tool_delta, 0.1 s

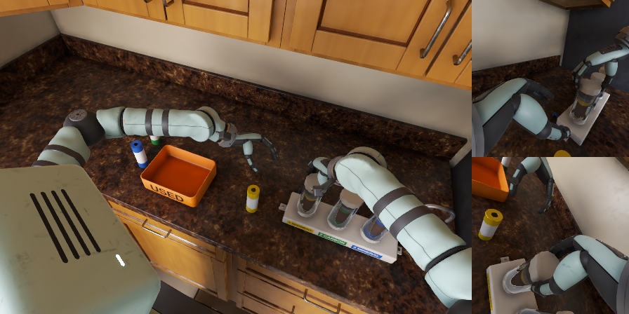R 214 601 413, 1 100 -1, -19 1 98, 51, tips 13 8 105, 18 71 105, 3 71 105. L 85 592 475, 51 65 -57, -75 0 -66, 56, tips 13 -5 104, 18 -73 106, 3 -74 105. Base. Camera 777, 1 77 64, 100 -1 0

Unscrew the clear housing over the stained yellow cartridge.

R500500501499500442485t500514498i500490499m501492499 L500500500500500500501t499501500i500500500m500500500 B500500500
